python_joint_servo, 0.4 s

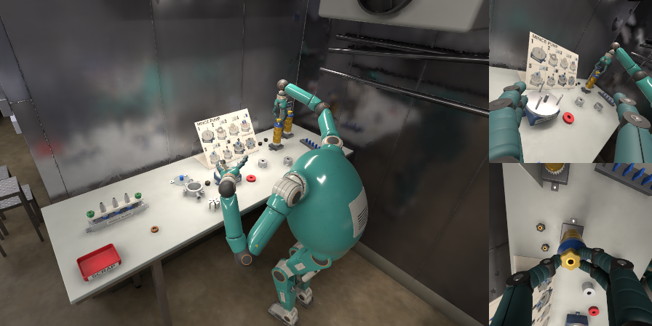R joints 115 81 -69 70 99 -110 -165, 538 -424 218, 0 -1 -100, -100 -3 0, 22, tips 0 -20 145, 12 19 146, -12 19 147. L joints 20 41 46 142 -76 68 -79, 376 235 238, 60 -80 -7, -71 -57 41, 126, tips 0 75 145, 12 -74 147, -12 -74 147. Torso joints 423. Base. Camera -387 1095 960, 53 -66 -53, -77 -64 4
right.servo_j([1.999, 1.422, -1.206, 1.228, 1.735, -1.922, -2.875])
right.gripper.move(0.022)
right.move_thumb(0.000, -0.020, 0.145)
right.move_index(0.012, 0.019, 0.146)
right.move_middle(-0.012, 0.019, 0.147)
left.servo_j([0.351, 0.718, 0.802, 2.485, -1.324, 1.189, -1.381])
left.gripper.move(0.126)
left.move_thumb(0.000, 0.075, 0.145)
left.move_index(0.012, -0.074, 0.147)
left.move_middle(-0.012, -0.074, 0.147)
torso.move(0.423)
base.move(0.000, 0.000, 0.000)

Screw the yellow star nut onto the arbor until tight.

right.servo_j([1.989, 1.433, -1.199, 1.258, 1.750, -1.913, -2.853])
right.gripper.move(0.007)
right.move_thumb(0.000, -0.013, 0.143)
right.move_index(0.012, 0.014, 0.144)
right.move_middle(-0.012, 0.012, 0.145)
